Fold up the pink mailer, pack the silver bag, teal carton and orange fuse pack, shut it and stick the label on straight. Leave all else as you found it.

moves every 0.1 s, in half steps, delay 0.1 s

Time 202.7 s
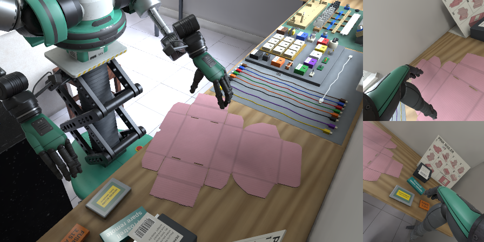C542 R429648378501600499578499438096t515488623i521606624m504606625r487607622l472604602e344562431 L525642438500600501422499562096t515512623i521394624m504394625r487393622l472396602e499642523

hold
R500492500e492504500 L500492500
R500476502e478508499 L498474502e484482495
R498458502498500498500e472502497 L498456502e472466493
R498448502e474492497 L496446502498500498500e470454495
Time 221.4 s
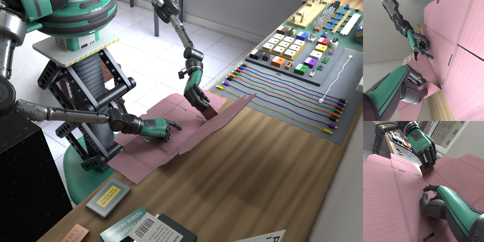C542 R491695445529594517593468519000t532576596i530614620m505541564r490537559l478538554e382622408 L525677469559555441565511576000t513460623i521448625m504446623r488444621l472449609e489633591

Rt500500501i494470507 L470542513491504482500e459520515
L480540509496502490500t509479491i500514494r499500500
Rt500501500i494469507 L490528504498500496500
hold
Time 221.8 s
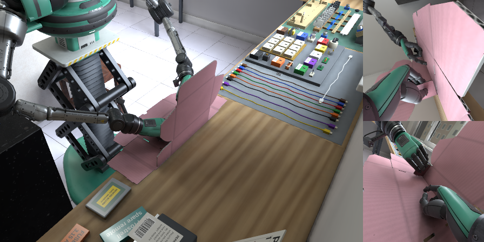C542 R491695445529594517593468519000t532577596i529613620m505541564r490537559l478538554e382622408 L519683472565543437567507574000t514459623i520447625m504446623r488444620l472449609e481636594

Rt500501499 Lt508481492i499516493
R490534494t500501499
hold
Ri495469507 L504506494506500508500e518492497
Rt500500499 L506500492509498516500e528486495
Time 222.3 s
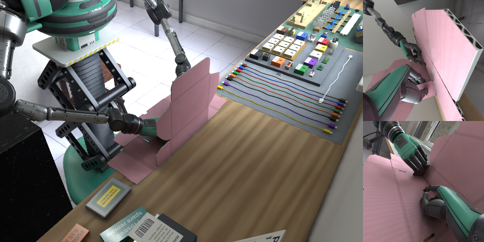C542 R491695445529594517593468519000t532578595i529613620m505541564r490537559l478538554e382622408 L519683472565543437567507574000t515459623i520447625m504446623r487444620l472449609e479637594

Ri495468506 L510494488513496525500e522494489
L515488485519492535500
L519484485523490539500
Ri495468506 L523482485523490541500
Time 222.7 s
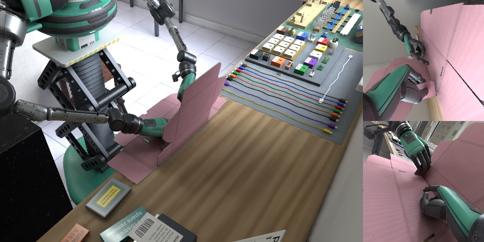C542 R491694445529594517593467519000t532578594i529612621m505541564r490537559l478538554e382622408 L521681470557561445562512578000t515459623i520447625m504446623r487444620l472449609e483636592

L521484485523490541500
Ri494468506 L519482485523490541500t506483493i499514493r501501500
L515482485517492533500t503492498i500506498m500503499r500501500
L509482484509492520500t500499500i500499500m500500499r500501500
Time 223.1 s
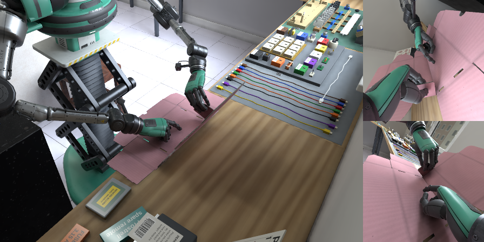C542 R491694445529594518593467519000t532578594i529611621m505541564r490537559l478538554e382622408 L524678468540582459553516584000t515460623i519448625m504446624r487443621l472449609e488638584

L501482486504494512500t501500500i501498501m500499500r500500499l500499500
L501480486502494510500t501497499i500499500m500501499r500501499l500499500
Ri494467505 L501484484500492510500t501498499i500499500m500501500r500500499
L501492480500490508500t501499499i500498500m500498500r500498500l500498500
